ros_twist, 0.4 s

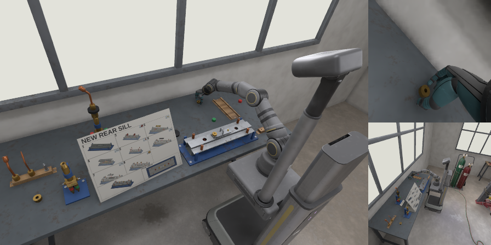R 692 47 17, 0 -1 -100, 100 0 0, 24, tips 13 14 105, 13 65 105, 5 37 63. Base. Camera -334 790 960, 63 -39 -67, -48 -88 7

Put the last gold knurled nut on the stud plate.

twist: {linear: {x: -0.002, y: 0.001, z: -0.003}, angular: {x: 0.00, y: 0.00, z: 0.00}}
gripper: {position: 0.022}
thumb: {thumb_x: 0.000, thumb_y: 0.008, thumb_z: 0.000}
index: {index_x: -0.001, index_y: -0.007, index_z: 0.000}
middle: {middle_x: 0.000, middle_y: 0.000, middle_z: 0.000}
cmd_vel: {linear: {x: 0.000, y: 0.000}, angular: {z: 0.000}}
